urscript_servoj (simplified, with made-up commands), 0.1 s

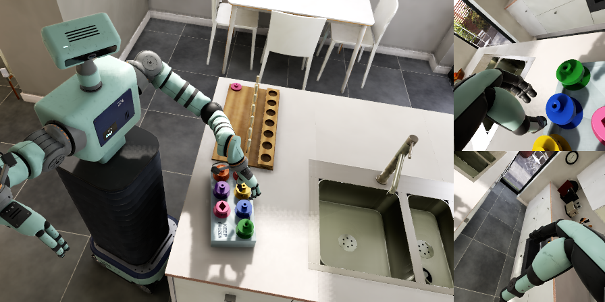R joints -18 106 70 93 149 -127 60, 313 -465 503, 0 0 -100, 100 0 0, 81, tips 13 -10 103, 18 89 104, 3 90 105. L joints 57 21 -35 88 61 -109 77, 566 53 155, 1 0 -100, -99 12 -1, 32, tips 12 -17 104, 20 -62 105, 6 -62 105. Torso joints 356. Base. Camera 728 -578 1160, -24 59 -77, 89 46 8
right: servoj([-0.3076, 1.8511, 1.2244, 1.6146, 2.5940, -2.2141, 1.0532])
right: rq_move(0)
right: set_thumb([0.013, -0.010, 0.103])
right: set_index([0.018, 0.089, 0.104])
right: set_middle([0.003, 0.090, 0.105])
left: servoj([0.9969, 0.3598, -0.6030, 1.5421, 1.0632, -1.8944, 1.3418])
left: rq_move(154)
left: set_thumb([0.012, -0.017, 0.104])
left: set_index([0.020, -0.062, 0.105])
left: set_middle([0.006, -0.062, 0.105])
set_torso([0.356])
set_base([0.000, 0.000, 0.0000])

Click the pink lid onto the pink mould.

right: servoj([-0.3074, 1.8500, 1.2245, 1.6124, 2.5935, -2.2155, 1.0511])
left: servoj([0.8974, 0.4549, -0.5536, 1.7193, 1.1303, -2.0164, 1.4276])
left: rq_move(152)
left: set_thumb([0.012, -0.017, 0.105])
set_base([0.000, 0.000, -0.0002])
